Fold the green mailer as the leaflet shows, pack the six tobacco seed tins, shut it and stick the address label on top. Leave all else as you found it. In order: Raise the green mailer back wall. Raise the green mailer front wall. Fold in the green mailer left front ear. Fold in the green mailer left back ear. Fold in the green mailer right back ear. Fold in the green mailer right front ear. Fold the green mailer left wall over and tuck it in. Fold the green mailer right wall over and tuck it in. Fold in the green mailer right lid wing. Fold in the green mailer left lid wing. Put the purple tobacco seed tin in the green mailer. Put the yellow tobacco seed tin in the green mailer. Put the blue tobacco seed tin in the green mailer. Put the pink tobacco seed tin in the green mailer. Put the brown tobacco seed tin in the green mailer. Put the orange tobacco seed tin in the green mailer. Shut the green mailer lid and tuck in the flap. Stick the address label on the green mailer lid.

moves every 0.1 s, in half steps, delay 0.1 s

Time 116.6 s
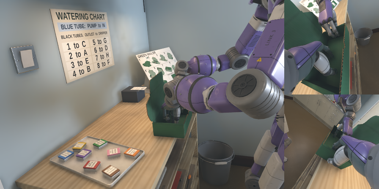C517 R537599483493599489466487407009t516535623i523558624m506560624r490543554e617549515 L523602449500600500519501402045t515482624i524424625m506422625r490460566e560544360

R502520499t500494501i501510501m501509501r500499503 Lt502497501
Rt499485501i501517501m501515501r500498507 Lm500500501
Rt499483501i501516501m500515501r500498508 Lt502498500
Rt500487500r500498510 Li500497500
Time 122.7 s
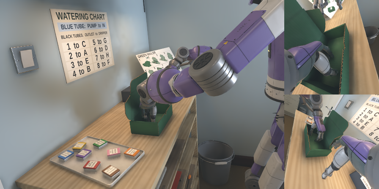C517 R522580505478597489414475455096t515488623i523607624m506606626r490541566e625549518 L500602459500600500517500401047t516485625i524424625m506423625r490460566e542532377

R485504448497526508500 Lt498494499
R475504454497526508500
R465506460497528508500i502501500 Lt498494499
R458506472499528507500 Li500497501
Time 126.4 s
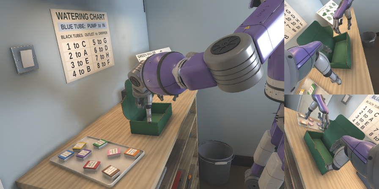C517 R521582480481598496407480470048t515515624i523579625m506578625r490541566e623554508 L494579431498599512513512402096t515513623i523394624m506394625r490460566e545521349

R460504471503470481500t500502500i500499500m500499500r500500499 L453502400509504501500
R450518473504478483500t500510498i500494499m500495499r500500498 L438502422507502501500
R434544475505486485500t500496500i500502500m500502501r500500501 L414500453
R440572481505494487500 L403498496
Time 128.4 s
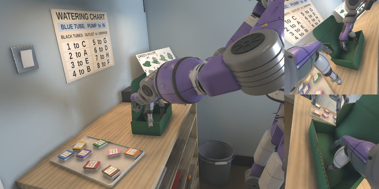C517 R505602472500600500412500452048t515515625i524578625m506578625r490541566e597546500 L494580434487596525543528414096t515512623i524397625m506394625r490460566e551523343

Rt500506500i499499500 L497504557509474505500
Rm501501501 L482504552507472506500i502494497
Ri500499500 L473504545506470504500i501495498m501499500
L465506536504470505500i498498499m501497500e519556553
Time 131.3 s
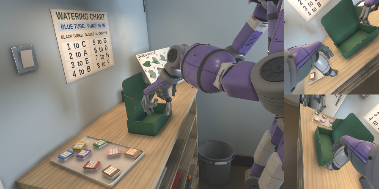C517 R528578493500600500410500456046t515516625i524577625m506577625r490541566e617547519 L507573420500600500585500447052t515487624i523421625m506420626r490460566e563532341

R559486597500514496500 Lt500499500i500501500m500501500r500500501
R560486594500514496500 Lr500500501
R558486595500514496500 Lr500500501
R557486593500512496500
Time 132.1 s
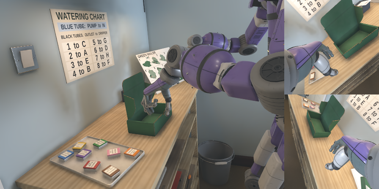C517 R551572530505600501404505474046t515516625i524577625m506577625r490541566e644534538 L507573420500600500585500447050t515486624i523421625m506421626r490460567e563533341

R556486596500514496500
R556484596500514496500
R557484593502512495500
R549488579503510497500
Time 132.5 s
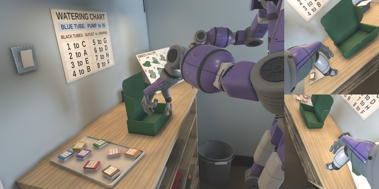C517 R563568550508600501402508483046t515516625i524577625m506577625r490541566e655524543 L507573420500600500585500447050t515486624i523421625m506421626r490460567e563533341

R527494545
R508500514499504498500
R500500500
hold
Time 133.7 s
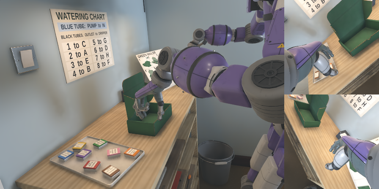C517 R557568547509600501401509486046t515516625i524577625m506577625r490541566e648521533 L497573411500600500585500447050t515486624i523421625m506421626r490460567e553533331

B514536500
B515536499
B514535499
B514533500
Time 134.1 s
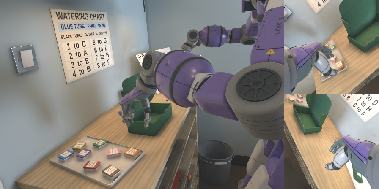C517 R546568535509600501401509486046t515516625i524577625m506577625r490541566e636521522 L485573399500600500584500447050t515486624i523421625m506421626r490460567e541533319

B513531500
B511526500
B509522500
B506516500
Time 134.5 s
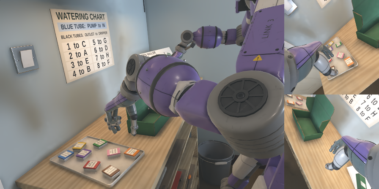C517 R537568526509600501401509486046t515516625i524577625m506577625r490541566e627521513 L476573390500600500584500447050t515486624i523421625m506421626r490460567e532533310

B504510499
hold
hold
hold
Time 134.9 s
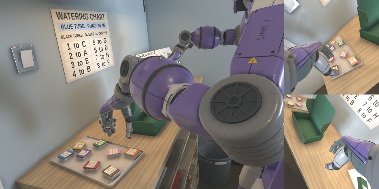C517 R535568524509600501401509487046t515516625i524577625m506577625r490541566e625521511 L475573388500600500584500446050t515486624i523421625m506421626r490460567e530533308

hold
hold
hold
R502510499499500498500 L502510499499500498500
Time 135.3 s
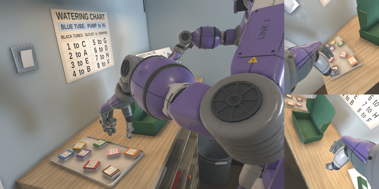C517 R535568524509600501401509487046t515516625i524577625m506577625r490541566e626521511 L475573388500600500584500446050t515486624i523421625m506421626r490460567e530533308

R504530498498500496500e500506506 L504530498498500496500e503526503
R504550498498500496500e503514512 L506550498498500496500e503548503
R504562498e503524514 L506562500e503562501
R498548501e503524514 L500548500e500558500
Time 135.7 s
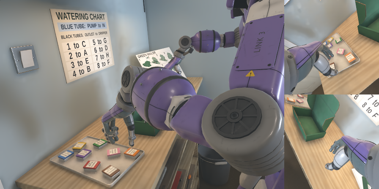C517 R536579523511599500402511487046t515516625i524577625m506577625r490541566e626525512 L476584388503600499584497446050t515486624i523421625m506421626r490460567e531541309

R498538501e502526510 L496538502e498552501
R498532501501500502500e503528507 L496534502501500502500e496548502
R496524502502500504500e502528506 L496526502502500504500e496548500
R496514502e502530506 L496512502e494544500
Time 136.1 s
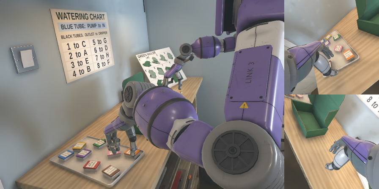C517 R536585524510599500401510487046t515516625i524577625m506577625r490541566e626530514 L476591388502600499584498446050t515486624i523421625m506421626r490460567e531552309

R496500502e501516502 L494498502502500504500e494526502
R496496502501500502500e500504500 L496494502e499508503
R498498501
hold
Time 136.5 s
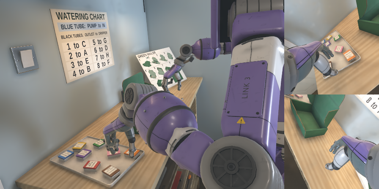C517 R535585524509600501401509487046t515516625i524577625m506577625r490541566e626533514 L475590388500600500584501446050t515486624i523421625m506421626r490460567e530555309

hold
L462502522499498498500
L421502544499494498500
L398500557500492500500
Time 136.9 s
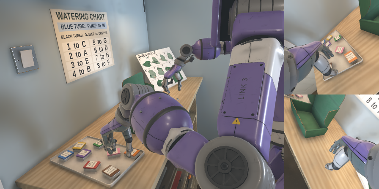C517 R535585524509600501401509487046t515516625i524577625m506577625r490541566e627533514 L464590394501600500586499449050t515486624i523421625m506421626r490460567e525558316

L399502555500492500500
L401504554501492502500
L403508553501492502500
L408522551500492500500
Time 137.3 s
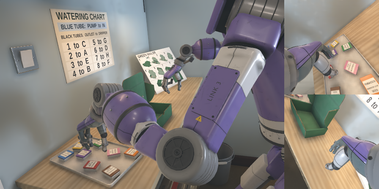C517 R535585524509600501401509487046t515516625i524577625m506577625r490541566e626533514 L446591404501600500588499453050t515486624i523421625m506421626r490460567e512560334

L415532546501494502500
L449524528501496502500
hold
R502500499
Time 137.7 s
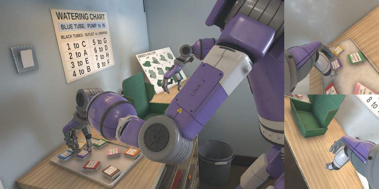C517 R535585524509600501401509487046t515516625i524577625m506577625r490541566e626533514 L435595410501600500590499456050t515486624i523421625m506421626r490460567e506559345

hold
L500504500t500497500i500503500m500503500
L501514502t500495500i500505500m500505500
L504524500t500495500m500506500
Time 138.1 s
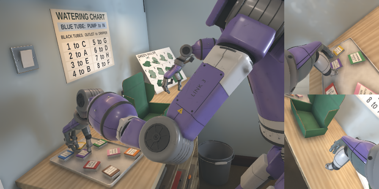C517 R535585524509600501401509487046t515516625i524577625m506577625r490541566e627533514 L435597410501600500590499456046t515484625i523424625m506423626r490460567e507559345

L506528500t500495500i500505500m500506500
L504528500t500496500i500505500m500506500
L503518501t500496500i500505500m500506500
Lt500496500i500505500m500506500
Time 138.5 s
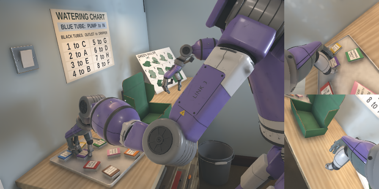C517 R535585524509600501401509487046t515516625i524577625m506577625r490541566e627533514 L436602410501600500590499456034t515479625i523430626m506430626r490460567e509561345

Lt499500500i500505500m500501500
Lt500496499i500501500m500502499r500500499
Lt500490498i500502499m500504498r500500498
L500498500t501485497i500504499m500506498r500500497
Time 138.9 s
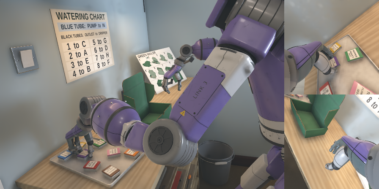C517 R535585524509600501401509487046t515516625i524577625m506577625r490541566e627533514 L436602410501600500590499456032t515478624i524431626m506432626r490460565e509561345

L500488500i499506498r500500497
L500474500t501486497i499507498m500508497r500500497
L500454500r500500497
L500444500r500500497
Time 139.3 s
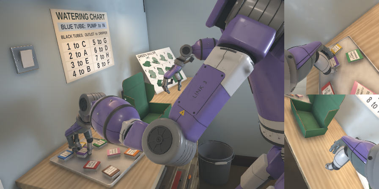C517 R535585524509600501401509487046t515516625i524577625m506577625r490541566e627533514 L436596411501600500590499456031t515477624i523432625m506432625r490460562e508560345

L500460500m500507498r500500497
hold
Lr500499497
L500500500500502500500
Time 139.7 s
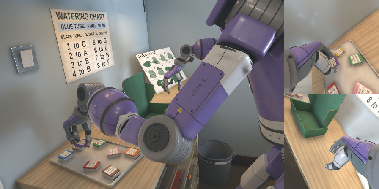C517 R535585524509600501401509487046t515516625i524577625m506577625r490541566e627533514 L436591410501600500590499456031t515477624i523432625m507432625r490460558e506559345

L500500500
Lr500499499
L503498503
L530476520
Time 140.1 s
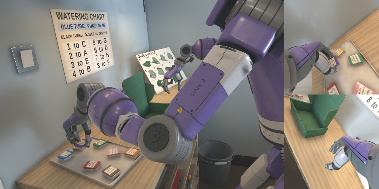C517 R535585524509600501401509487046t515516625i524577625m506577625r490541566e627533514 L436591411501600500589499455031t515477624i523432625m507432625r490458557e506559345

L559458538t502486497r500499499
L587462542
L601480534
L609492529499498498500e530524499
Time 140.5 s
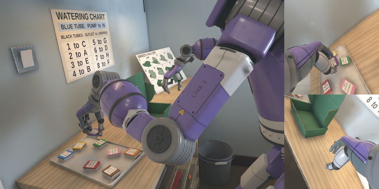C517 R535585524509600501401509487046t515516625i524577625m506577625r490541566e627533514 L455584419500600500589500455031t516477624i523432625m507432625r490457556e510562346

L612496525
L614498524
L610500526
L610500530
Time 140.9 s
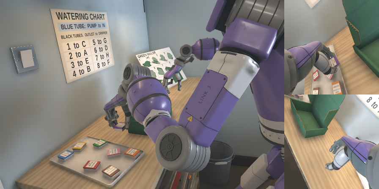C517 R535585524509600501401509487046t515516625i524577625m506577625r490541566e627533514 L476583424500600500590500456031t516477624i523432625m507432625r490457556e517568347

L610502537
L602502549
L592500561500498500500
L578500580e520512585
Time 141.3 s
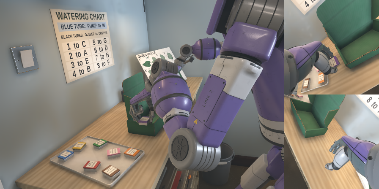C517 R535585524509600501401509487046t515516625i524577625m506577625r490541566e627533514 L498583433500600500590500456031t516477624i523432625m507432625r490457556e525573357

L563500595e514502598
L546500602e513494601
L539498605e513486599
L530498611e490468597
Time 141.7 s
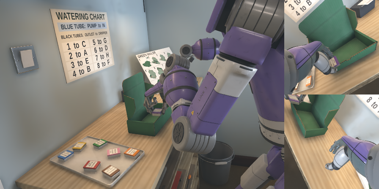C517 R535585524509600501401509487046t515516625i524577625m506577625r490541566e627533514 L509583455500600500590500457031t516477624i523432625m507432625r490457556e527572378

L517500610e467450587
L498512607e456440577
L482532594e455442560
L479566560e461460527
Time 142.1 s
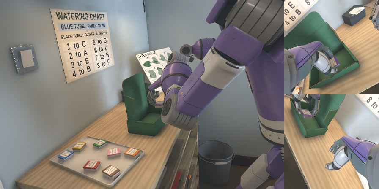C517 R535585524509600501401509487046t515516625i524577625m506577625r490541566e626532514 L510586477500600499590500457031t516477624i523432625m507432625r490457556e520561395

L485590528e468476500
L491580504t500487497m499507498e474486489
L495550498e481490491
L499524498e489496494
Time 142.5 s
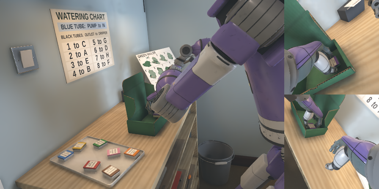C517 R535585524509600501401509487046t515516625i524577625m506577625r490541566e627532514 L508601480500600500590500457031t516478624i523432625m506432625r490457556e515557395

hold
hold
L499500498499500498500
hold
hold
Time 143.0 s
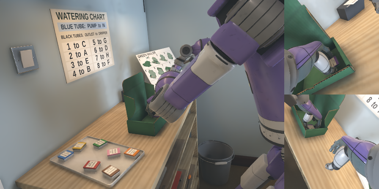C517 R535585524509600501401509487046t515516625i524577625m506577625r490541566e627533514 L508602480501600500590499457031t516478624i523432625m506433625r490457556e514556395

L500502500t500490498i500505499m500505498
L500504500t500497500i500502500m500502500e492492501
Lt500501500i500499500m500499500
Lt500501500i500498500m500498500
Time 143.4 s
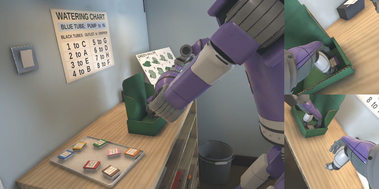C517 R535585524509600501401509487046t515516625i524577625m506577625r490541566e627533514 L508602480501600500590499457032t516479625i524432625m506433625r490457556e513555395

Lt500501500i500497500m500497500
Lt500502500i500497500m500497500
Lt500506500i500493500m500492500r500501502
L497500499t500509500i500489500m500487500r500501505
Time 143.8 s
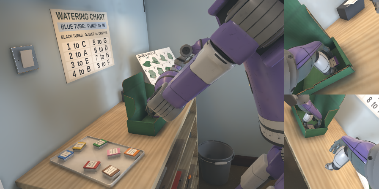C517 R535585524509600501401509487046t515516625i524577625m506577625r490541566e627533514 L508602480501600500590499457037t516481624i523429625m506429625r490457556e513555395

L499490498t500510500i500488500m500487500r500503506e488488503
L500470500t500504500m500491500r500502506e474470506
L502436499t500499500i500499500m500499500r500501505e457446511
L505410491i500503500m500503500r500500504e444426512
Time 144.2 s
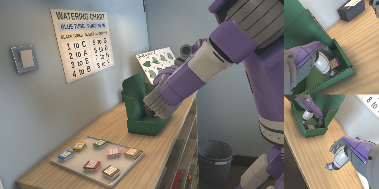C517 R535585524509600501401509487046t515516625i524577625m506577625r490541566e627532514 L508595480501600500590500457057t515488624i523417625m506416625r490460563e508549396

L516422461m500504500e446442490
L522446428t500499500e458474461
L514474403e464500433
L496492396e468506416
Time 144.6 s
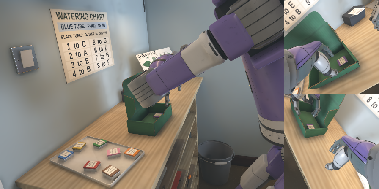C517 R535585524509600501401509487046t515516625i524577625m506577625r490541566e627533514 L511583467500600501590500456051t516486624i523421625m506420625r490460566e498542389

L479502392e468506401
L469502394e469498394
L462502397e475492391
L452502399e481486385
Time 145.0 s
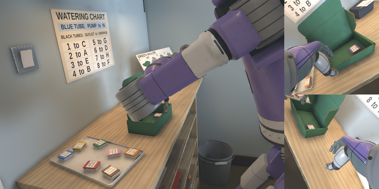C517 R535585524509600501401509487046t515516625i524577625m506577625r490541566e627533514 L504583442501600500590500456051t516486624i523421625m506420625r490460566e492542367

L439502410498496501500e487478391
L426504420500492500500e494472396
L414504438500492500500e502478410
L402506452500492500500e505482429
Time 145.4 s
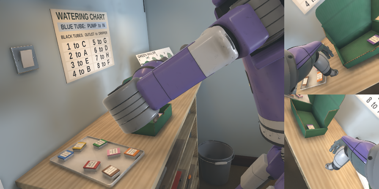C517 R535585524509600501401509487046t515516625i524577625m506577625r490541566e627533514 L488584427501600500592500461051t516486624i523421625m506420625r490460566e490537345

L396508467500492500500e502480452
L391508476500492500500e499478470
L395508487500492500500e497482488
L391510493500490500500e494486502
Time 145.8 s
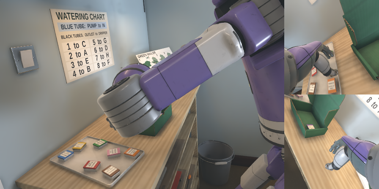C517 R535585524509600501401509487046t515516625i524577625m506577625r490541566e627533514 L468586423501600500594499466051t516486624i523421625m506420625r490460566e490533338

L391514497500490500500
L390516502501492502500
L394516505501492502500
L393522509501492502500
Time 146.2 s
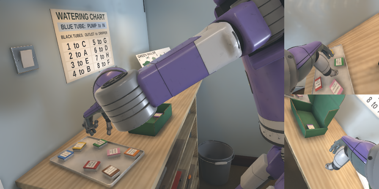C517 R535585524509600501401509487046t515516625i524577625m506577625r490541566e627533514 L445589423501600500596499472051t516486624i523421625m506420625r490460566e489532342

L399534513501492502500e491502556
L410544513501492502500
L447530509
L484512504
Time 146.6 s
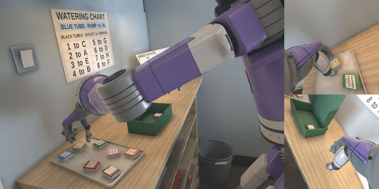C517 R535585524509600501401509487046t515516625i524577625m506577625r490541566e627532514 L427596425502600500597499477051t516486624i523421625m506420625r490460566e487533353

hold
L503502501
hold
hold
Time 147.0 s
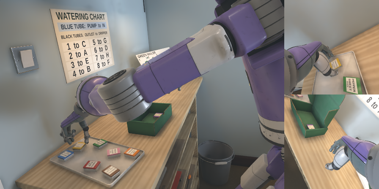C517 R535585524509600501401509487046t515516625i524577625m506577625r490541566e627532514 L427596425501600500597499477051t516486624i523421625m506420625r490460566e487533353

L501500502
L501500502
L501500502
hold
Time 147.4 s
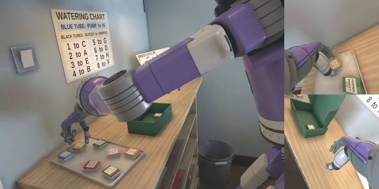C517 R535585524509600501401509487046t515516625i524577625m506577625r490541566e627532514 L427596425501600500597499477051t516486624i523421625m506420625r490460566e487533354

hold
L500512500500498500500t499495500i500504500m500504500
L500522500
L500528500498498501500i500505500m500504500
L500524500t500496500i500504500m500504500
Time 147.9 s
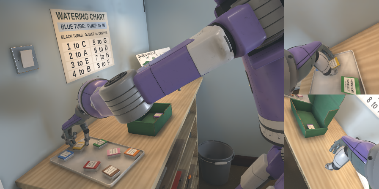C517 R535585524509600501401509487046t515516625i524577625m506577625r490541566e627532514 L427600425501600500597499478043t515482624i523425625m506424625r490460566e488535355

L502516499500498500500t500496500i500504500m500504500
Lt500496500i500504500m500504500
L500500500t500496500i500504500m500504500
Lt500496500i500504500m500504500
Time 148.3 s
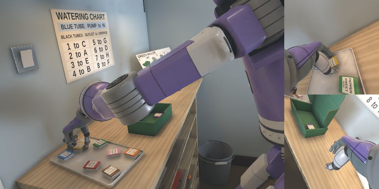C517 R535585524509600501401509487046t515516625i524577625m506577625r490541566e627532514 L428602425501600500598499479033t515478625i524430625m506429625r490460566e488536355

Lt500501500i500504500m500504500
Lt500496499i500501500m500501500
Lt501491498i500502499m500502499r500500498
L500498500t501484497i499503499m500503499r500500497
L500488500t501487497i499505499m500505498
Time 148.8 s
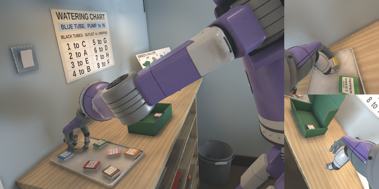C517 R535585524509600501401509487046t515516625i524577625m506577625r490541566e627532514 L428602425501600500598499479032t515477624i524430625m506430625r490460565e488536355

L500474500t501488498i499506499m500506498r500500497
L498454501i500507499m500507498r500500497
L500444500
L500460500r500499497
